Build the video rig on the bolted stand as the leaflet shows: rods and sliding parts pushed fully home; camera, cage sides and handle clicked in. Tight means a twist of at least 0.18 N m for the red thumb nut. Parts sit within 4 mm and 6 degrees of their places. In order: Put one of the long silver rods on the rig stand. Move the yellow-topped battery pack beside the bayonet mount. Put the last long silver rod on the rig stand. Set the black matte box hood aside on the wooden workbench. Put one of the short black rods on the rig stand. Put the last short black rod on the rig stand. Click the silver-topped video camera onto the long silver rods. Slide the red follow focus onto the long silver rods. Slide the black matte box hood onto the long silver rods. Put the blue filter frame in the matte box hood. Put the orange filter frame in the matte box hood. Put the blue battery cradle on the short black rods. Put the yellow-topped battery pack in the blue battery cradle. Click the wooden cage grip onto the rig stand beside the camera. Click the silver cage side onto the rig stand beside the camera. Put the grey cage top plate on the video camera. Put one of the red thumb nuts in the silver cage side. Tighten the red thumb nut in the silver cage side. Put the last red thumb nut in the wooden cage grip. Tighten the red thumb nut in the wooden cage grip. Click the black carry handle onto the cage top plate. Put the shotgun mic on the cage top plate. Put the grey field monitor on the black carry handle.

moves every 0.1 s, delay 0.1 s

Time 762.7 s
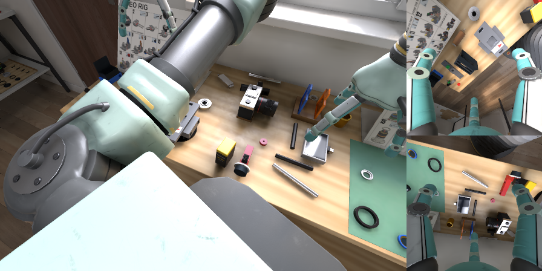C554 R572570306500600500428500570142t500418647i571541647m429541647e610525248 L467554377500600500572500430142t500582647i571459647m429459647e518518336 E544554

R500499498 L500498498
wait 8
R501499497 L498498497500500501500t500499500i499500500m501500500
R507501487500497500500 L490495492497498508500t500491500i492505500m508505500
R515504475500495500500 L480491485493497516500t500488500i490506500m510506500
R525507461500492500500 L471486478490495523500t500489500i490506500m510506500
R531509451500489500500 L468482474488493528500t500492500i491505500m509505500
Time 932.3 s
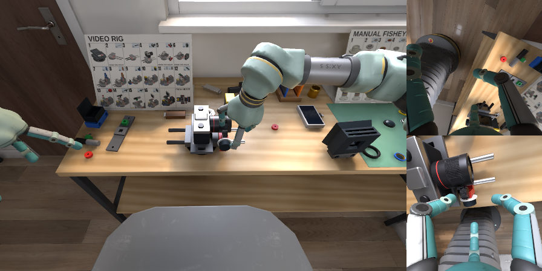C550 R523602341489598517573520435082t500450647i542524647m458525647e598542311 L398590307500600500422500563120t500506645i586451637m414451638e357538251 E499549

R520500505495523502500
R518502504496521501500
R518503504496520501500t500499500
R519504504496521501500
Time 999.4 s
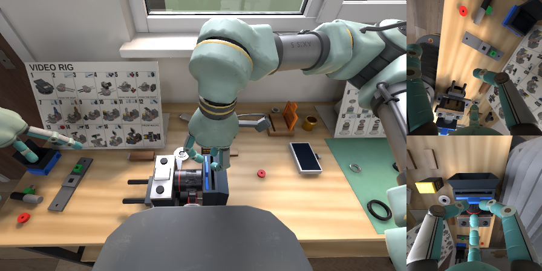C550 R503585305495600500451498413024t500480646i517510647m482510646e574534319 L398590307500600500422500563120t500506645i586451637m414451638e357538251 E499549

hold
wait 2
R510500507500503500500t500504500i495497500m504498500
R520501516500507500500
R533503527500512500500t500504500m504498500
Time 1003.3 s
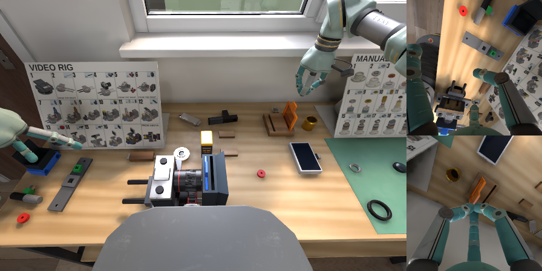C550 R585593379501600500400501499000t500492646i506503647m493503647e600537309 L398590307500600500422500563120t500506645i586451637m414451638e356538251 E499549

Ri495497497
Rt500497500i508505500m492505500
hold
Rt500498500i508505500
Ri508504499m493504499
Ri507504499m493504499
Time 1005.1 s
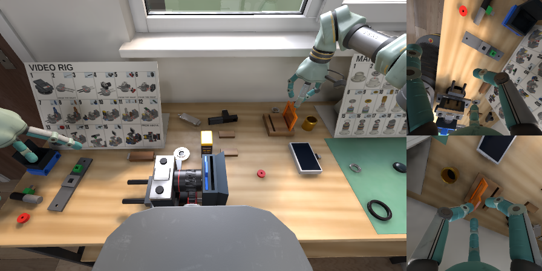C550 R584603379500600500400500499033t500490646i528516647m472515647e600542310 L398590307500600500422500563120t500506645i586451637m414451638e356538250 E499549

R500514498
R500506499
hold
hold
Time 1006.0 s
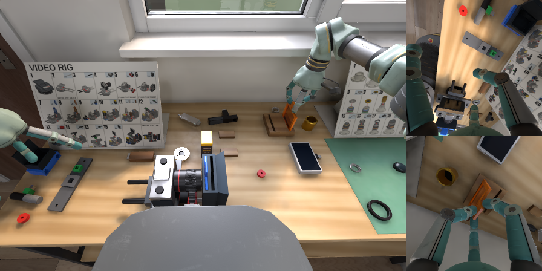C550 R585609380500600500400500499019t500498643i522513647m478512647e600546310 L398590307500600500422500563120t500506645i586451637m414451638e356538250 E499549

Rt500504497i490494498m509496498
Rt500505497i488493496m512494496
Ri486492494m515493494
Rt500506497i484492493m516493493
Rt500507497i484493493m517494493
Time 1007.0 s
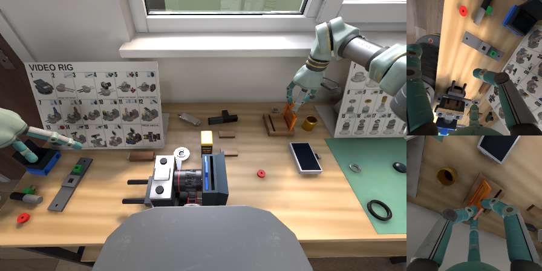C550 R584608380500600500400500499016t500500644i521512648m479511648e600546310 L398590307500600500422500563120t500506645i586451637m414451638e356538251 E499549

R501477498
R500468498
R500468498
R500478498
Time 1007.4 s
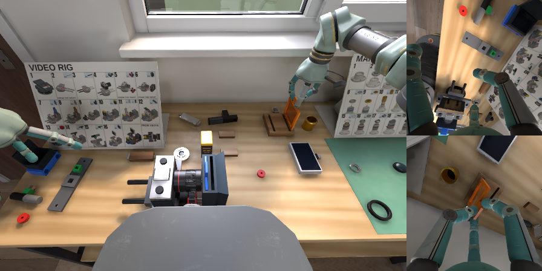C550 R585601379500600500400500499016t500500644i521512648m479512648e600543310 L398590307500600500422500563120t500506645i586451637m414451638e356538250 E499549

R500488499
hold
hold
hold
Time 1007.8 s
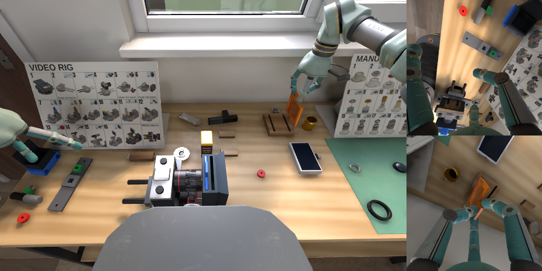C550 R584597379500600500400500499016t500500644i522512648m479512648e599540310 L398590307500600500422500563120t500506645i586451637m414451638e356538250 E499549

hold
R491494490
R481489480500500501500
R469483469
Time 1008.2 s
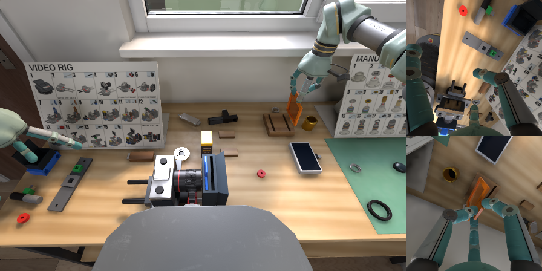C550 R583597378500600500400500499016t500500644i522512648m479512648e600539309 L398590307500600500422500563120t500506645i586451637m414451638e356538250 E499549

R462479461499501502500
R457477457
R456476456
R455477456500500502500
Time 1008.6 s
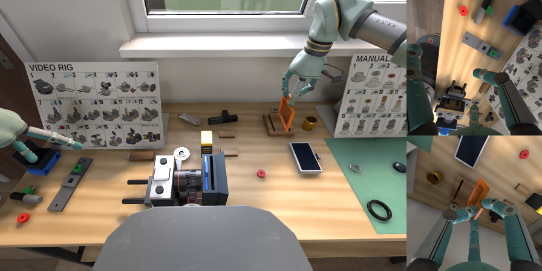C550 R569590365498600500400498500016t500500644i522512648m479512648e606536305 L398590307500600500422500563120t500506645i586451637m414451638e356538251 E499549

R455477456
R455477456499501502500
R455477456499501502500
R455479456499501502500
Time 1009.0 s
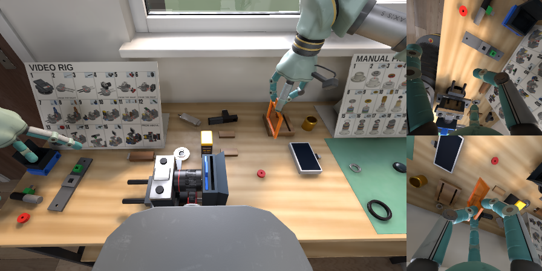C550 R553582350497600500400497500016t500500644i522512648m479512648e608533303 L398590307500600500422500563120t500506645i586451637m414451638e356538251 E499549

R455480456499500502500
R454482455499500502500
R454484455500500502500
R454485455500501502500
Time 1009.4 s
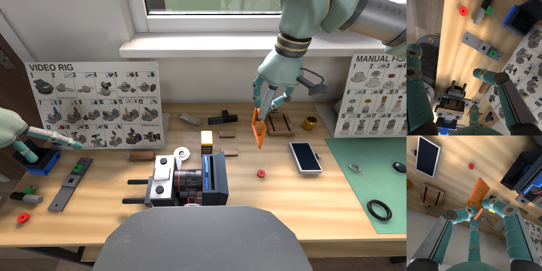C550 R537575335495600500400495501016t500500644i522512648m479512648e604531306 L398590307500600500422500563120t500506645i586451637m414451638e357538251 E499549

R454485455499501503500
R454485455
R455485455
R456486456500500502500
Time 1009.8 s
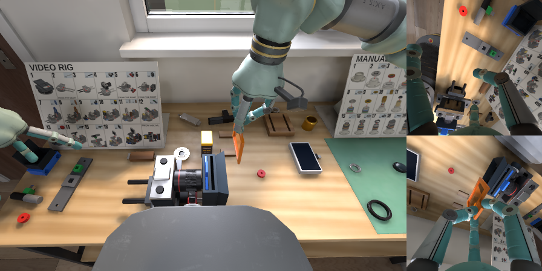C550 R520571319492600500400492502016t500500644i522512648m479512648e594530311 L398590307500600500422500563120t500506645i586451637m414451638e357538251 E499549

R459488459
R471500470
R484511482
R495513492499501501500
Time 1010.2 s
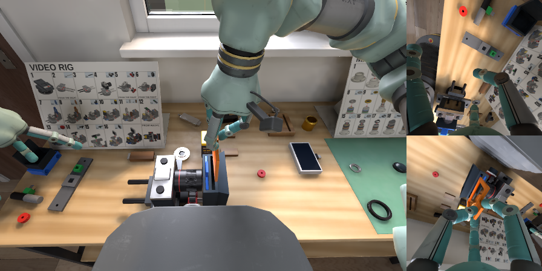C550 R507568307491600500400491502016t500500644i522512648m479512648e580528317 L398590307500600500422500563120t500506645i586451637m414451638e357538251 E499549

hold
R501501499
hold
hold
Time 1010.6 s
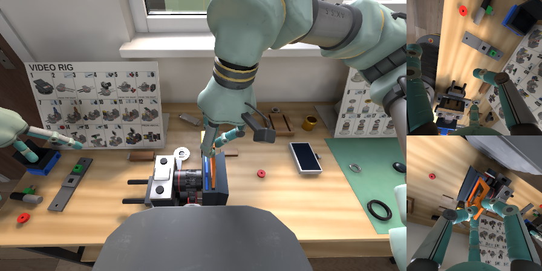C550 R506571306491600499400491503016t500500644i522512648m479512648e578531318 L398590307500600500422500563120t500506645i586451637m414451638e357538251 E499549

R504502499500500502500
R507505499500501504500
R507507499
R504506499
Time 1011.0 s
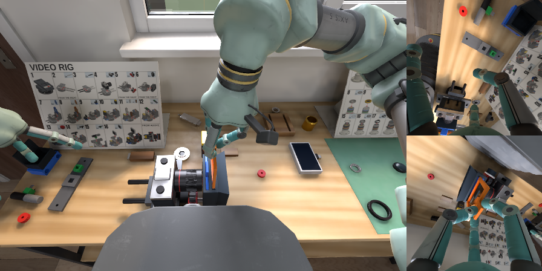C550 R507573306488599499401488503016t500500644i522512648m479512648e580533318 L398590307500600500422500563120t500506645i586451637m414451638e357538251 E499549

R501506499
R500506499
hold
hold
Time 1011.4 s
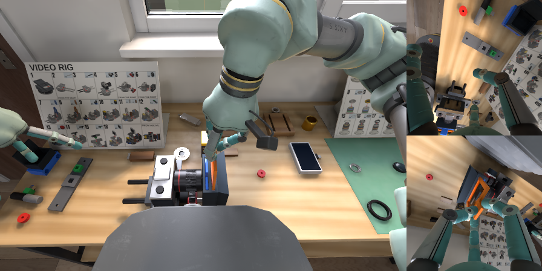C550 R507575306487599500401487503016t500500644i522512648m479512648e581536318 L398590307500600500422500563120t500506645i586451637m414451638e357538251 E499549

hold
hold
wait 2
R501509499
R500519499
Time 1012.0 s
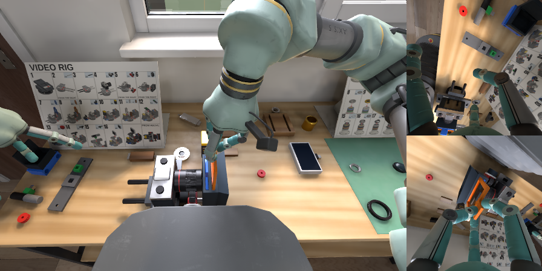C550 R507575306487599499401487503016t500500644i522512648m479512648e581536318 L398590307500600500422500563120t500506645i586451637m414451638e357538251 E499549

R500527499
R500528499
R500529499
R501529498
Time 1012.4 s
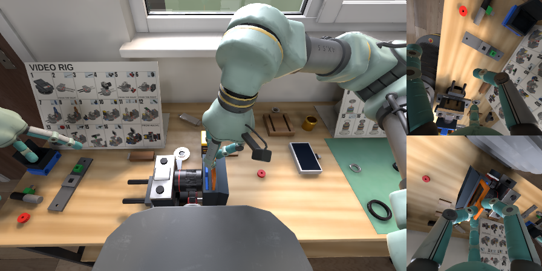C550 R507584306487599499401487503016t500500644i522512648m479512648e581542318 L398590307500600500422500563120t500506645i586451637m414451638e357538251 E499549

R501527498
R501524499
R500518499
R500513499
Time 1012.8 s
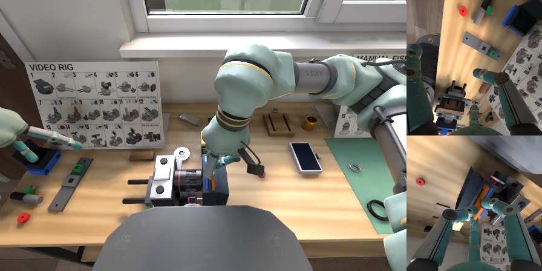C550 R507594306487599499401487503016t500500644i522512648m479512648e582549318 L398590307500600500422500563120t500506645i586451637m414451638e357538251 E499549

hold
R501502499
Ri494498497m504497497
Ri491497495m506496496
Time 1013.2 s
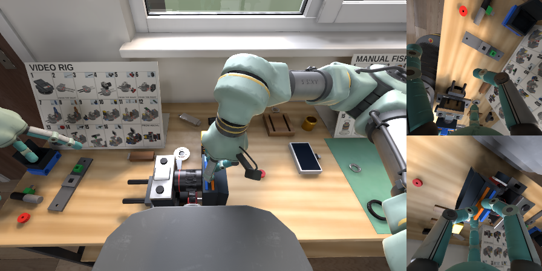C550 R507597306487599500401487503017t500500643i522512648m479512648e582551318 L398590307500600500422500563120t500506645i586451637m414451638e357538251 E499549

Ri489496495m509494495
Ri486494494m512492494
Ri485493494m513491494
Rt500488507i494498497m504496497
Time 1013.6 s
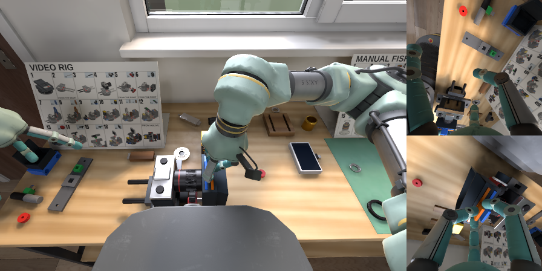C550 R507597306487599500401487503018t500502643i522513647m479512647e582552318 L398590307500600500422500563120t500506645i586451637m414451638e357538251 E499549

Rt500482508i499501497m500500497
Rt500479508i503504498m496504498
Rt500492502i507508499m493508499
Rt500501500i511510502m492509502
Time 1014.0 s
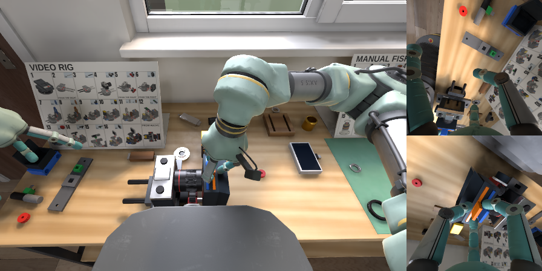C550 R507597306487599500401487503028t500487649i523514645m477513644e582552318 L398590307500600500422500563120t500506645i586451637m414451638e357538251 E499549

Rt500506498i509507502m497503502
Rt500509497i501499502m501499502
Rt500509497i496495501m503497501
Rt500501499m502498500
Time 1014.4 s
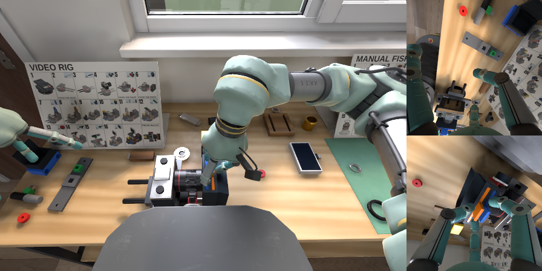C550 R507597306487599499401487503034t500494647i531520647m472517647e582552318 L398590307500600500422500563120t500506645i586451637m414451638e357538251 E499549

Rt500497501m500499500
Rt500495501i499499499
Rt500497500
hold
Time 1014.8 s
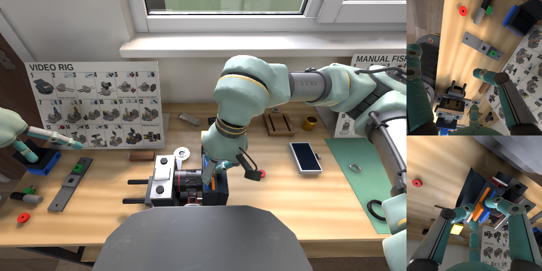C550 R507597306487599499401487503031t500493647i527516647m473516647e582552318 L398590307500600500422500563120t500506645i586451637m414451638e357538251 E499549

Ri501500500
hold
hold
hold
R502499499
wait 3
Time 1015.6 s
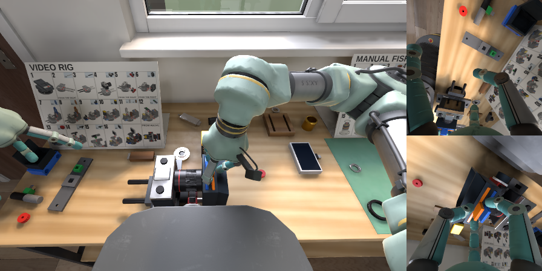C550 R507597306487599499401487503032t500492647i528516647m473516647e582552318 L398590307500600500422500563120t500506645i586451637m414451638e357538251 E499549

R501493499
R500486499
R500475499
R500469499
R501467499
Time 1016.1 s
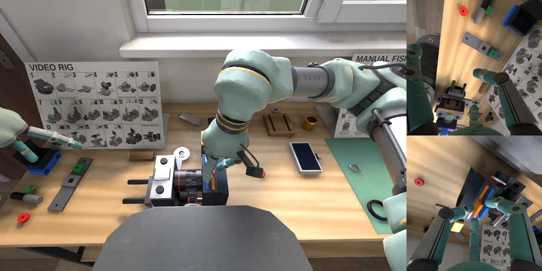C550 R507593306487599499401487504032t500492647i528516647m473516647e582549318 L398590307500600500422500563120t500506645i586451637m414451638e357538251 E499549

R501471499
R501481499
hold
hold
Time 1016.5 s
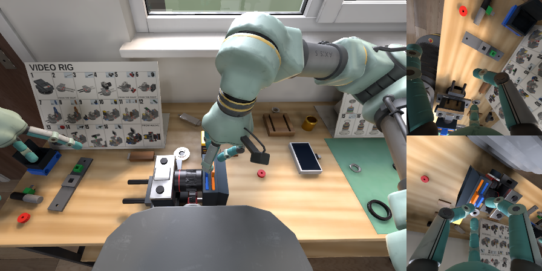C550 R507584306487599500401487503032t500492647i528516647m473516647e581542318 L398590307500600500422500563120t500506645i586451637m414451638e357538251 E499549

hold
hold
R513500499501497500500
R527501500501494499500
R545502502501490499500
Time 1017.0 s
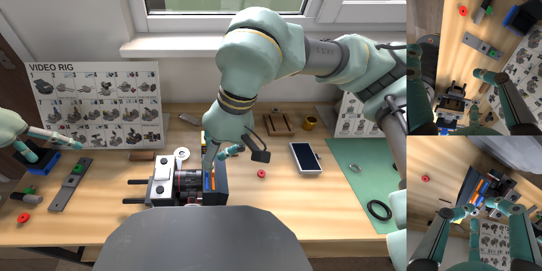C550 R509583306487599500401487501032t500492647i528516647m473516647e585542317 L398590307500600500422500563120t500506645i586451637m414451638e357538251 E499549

R555503503501487498500
R561503503502486498500
R563503502502485497500
R563503502502485497500
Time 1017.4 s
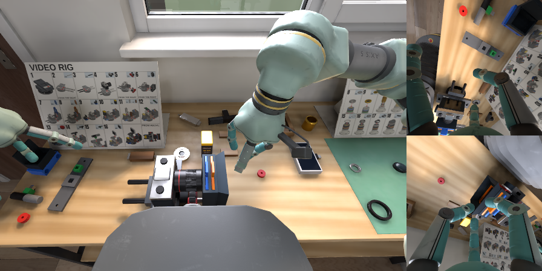C550 R525585307489599499401489489032t500492647i528516647m473516647e599541310 L398590307500600500422500563120t500506645i586451637m414451638e357538251 E499549

R563504502501485497500
R563504503501485497500
R563504503501485497500
R563504503501485497500
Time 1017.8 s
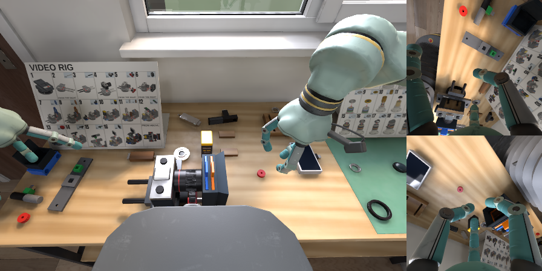C550 R547586308492600500405492471032t500492647i528516647m473516647e619540295 L398590307500600500422500563120t500506645i586451637m414451638e356538251 E499549

R563504503501485497500
R563504503501484497500
R563504503501484497500
R563503503501485497500
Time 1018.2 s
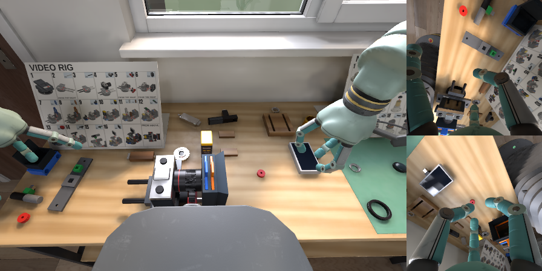C550 R569588310495600500411496454032t500492647i528516647m473516647e632540277 L398590307500600500422500563120t500506645i586451637m414451638e356538251 E499549

R561503502501485497500
R553503502501487498500
R542503501501489498500
R526501501
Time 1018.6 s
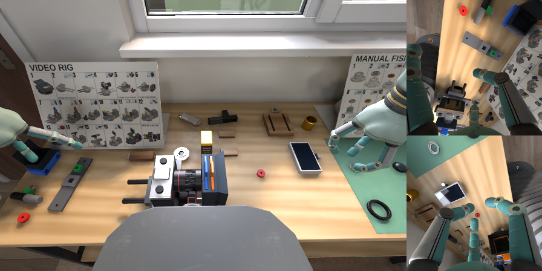C550 R590589311498600500421498439032t500492647i528516647m473516647e639542261 L398590308500600500422500563120t500506645i586451637m414451638e356538251 E499549

R512499500500497499500
R503498500500499499500
hold
R499499499
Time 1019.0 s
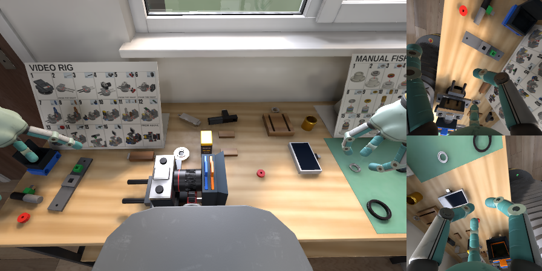C550 R597590312499600500425499434032t500492647i528516647m473516647e641542257 L398590308500600500422500563120t500506645i586451637m414451638e356538251 E499549

hold
B494506500
B483517500
B472528500
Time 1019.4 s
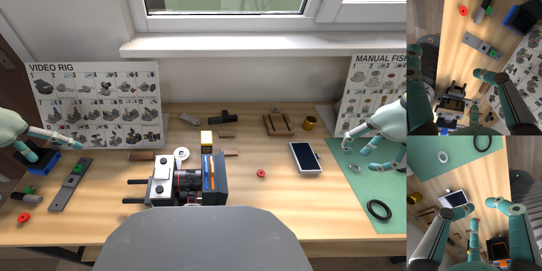C550 R597590312499600500425499434032t500492647i528516647m473516647e640542257 L398590307499600500422500563120t500506645i586451637m414451638e355538250 E499549

B464535500
B461538500
B462537500
B468531500
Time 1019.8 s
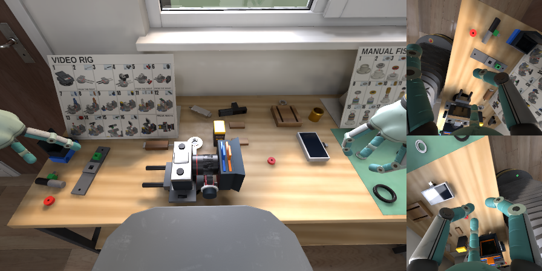C549 R596589311500600500425500434032t500492647i528516647m473516647e641542257 L397590307500600500422500563120t500506645i586451637m414451638e356538250 E499549

B478521500
B491509501
hold
hold
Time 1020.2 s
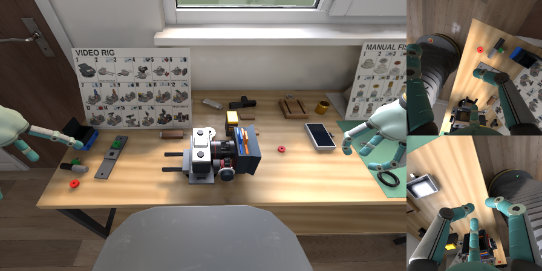C549 R598589313500600501425500434032t500492647i528516647m473516647e642543260 L399590309500600501422500563120t500506645i586451637m414451638e358538254 E499549

hold
hold
hold
hold
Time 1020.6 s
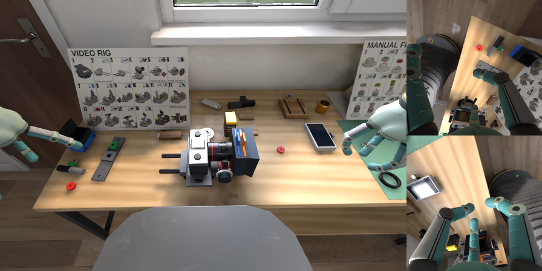C550 R597590312499600500425499434032t500492647i528516647m473516647e640542257 L398590307499600500422500563120t500506645i586451637m414451638e356538250 E499549

hold
hold
hold
hold
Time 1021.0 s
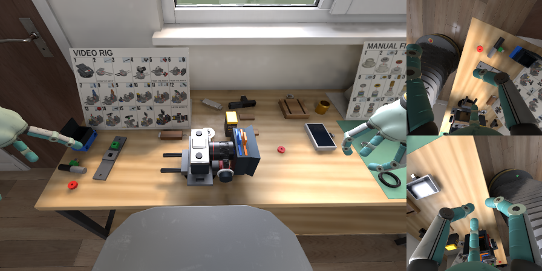C550 R597590312500600500425500434032t500492647i528516647m473516647e641542258 L398590308500600500422500563120t500506645i586451637m414451638e356538251 E499549

hold
L499501507500504500500t500511502i482510508m518510508
L498504517500508500500t500541503i462522509m538521509
L497508529500514500500t500550502i472516507m528516507
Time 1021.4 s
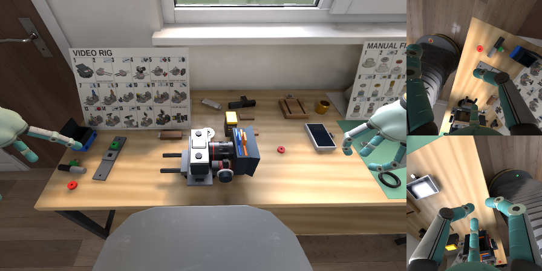C549 R597590312500600500425500434032t500492647i528516647m473516647e641542258 L398590308500600500423500564116t500508646i583452639m417453640e356538252 E499549

L496510536500519500500t500542499
L496511537500527500500t500523497
L496511534500534500500t500510498
L497509527501539500500
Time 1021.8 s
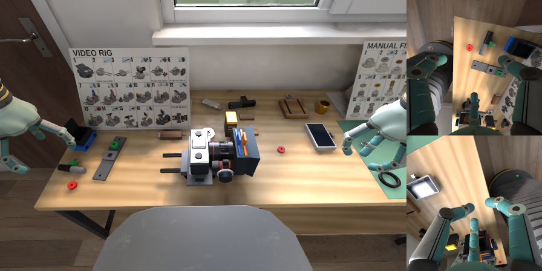C550 R597590312500600500425500434032t500492647i528516647m473516647e641542257 L397593320500600499438500579108t500560647i555468646m445468647e359536260 E499549

L498507522501540500500
L498507519501541500500
L498507518500541500500
L498507518500541500500e509493516
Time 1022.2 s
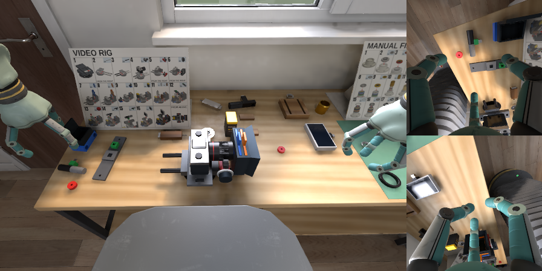C550 R597590312500600500425500434032t500492647i528516647m473516647e641542257 L396597329500600500482500598111t500563646i555468646m445469647e362535267 E499549

L498506517500541500500e509494516
L498506517501541500500
L498507517500541500500
L498507517500540500500
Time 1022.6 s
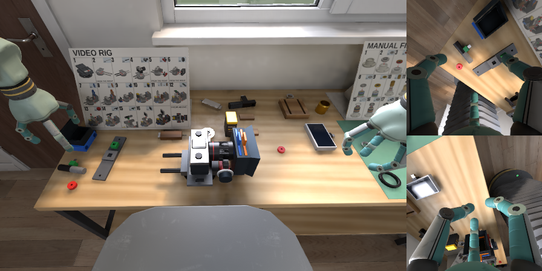C550 R597590312500600500425500434032t500492647i528516647m473516647e641542257 L395600335500600500531501595111t500563646i555468646m445469647e365533272 E499549

L498506517500540500500
L498506516500537499500
L498506514501534499500
L498505513501530500500
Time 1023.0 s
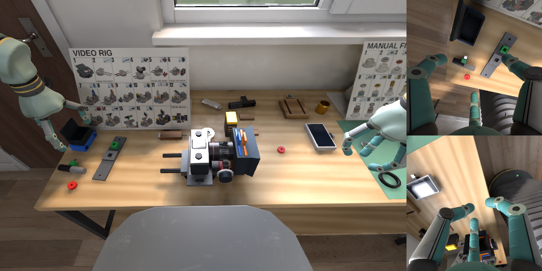C550 R597590312500600500425500434032t500492647i528516647m473516647e641542257 L394602342500600499572501569111t500563646i555468646m445469647e368533277 E499549

L499504511501528500500
L499503511500525500500
L498504511500522500500
L499504511500520500500
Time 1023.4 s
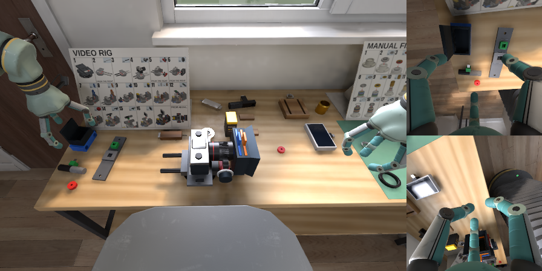C550 R597590312500600500425500434032t500492647i528516647m473516647e641542257 L394605346500600500591500540111t500563646i555468646m445469647e370534281 E499549

L499505511500519500500
L499504512500518500500
L498504513501517500500
L498504513501517500500
